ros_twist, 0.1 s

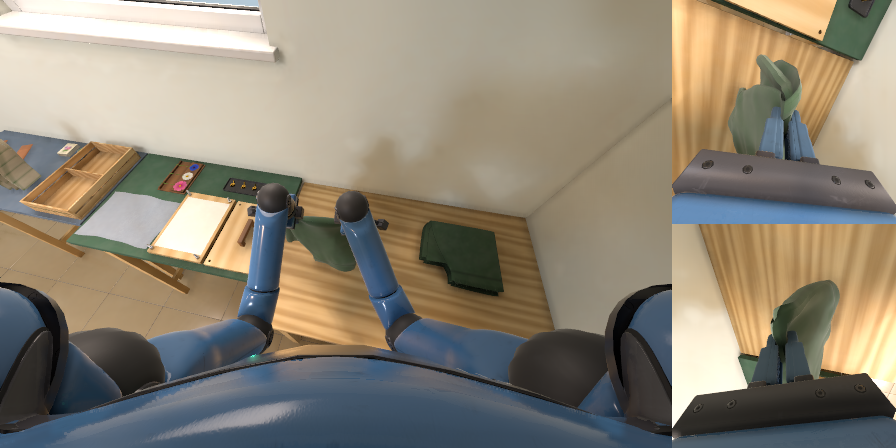R 509 -45 1112, 37 -4 -93, -92 10 -37, 12. L 534 139 1112, 37 -4 -93, 92 -10 38, 10. Base. Head 0 57. Camera 101 0 1756, 54 0 -84, 0 -100 0

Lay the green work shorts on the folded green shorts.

right_twist: {linear: {x: -0.044, y: -0.032, z: 0.026}, angular: {x: 0.01, y: -0.04, z: 0.09}}
right_gripper: {position: 0.007}
left_twist: {linear: {x: -0.054, y: -0.028, z: 0.023}, angular: {x: -0.02, y: -0.03, z: 0.07}}
left_gripper: {position: 0.006}
cmd_vel: {linear: {x: 0.000, y: 0.000}, angular: {z: 0.00}}
head: {pan: 0.00, tilt: 0.00}
